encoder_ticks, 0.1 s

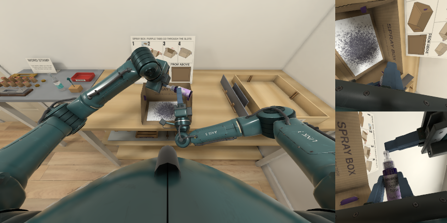R joints 65 23 -114 101 -59 -99 11, 508 -53 943, 88 6 47, -47 19 86, 29. L joints 62 19 -56 105 38 -89 -52, 544 14 963, 60 -24 -76, 67 -37 65, 0. Torso joints 341. Base. Head 0 49. Camera 108 0 1267, 66 0 -75, 0 -100 0
2787,2309,754,3200,1377,924,2173,29,2758,2265,1409,3239,2481,1031,1452,0,341,0,0,2048,2048,2601

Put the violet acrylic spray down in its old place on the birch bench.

2788,2309,755,3199,1378,927,2174,0,2756,2275,1416,3238,2494,1040,1440,0,341,0,0,2048,2048,2600
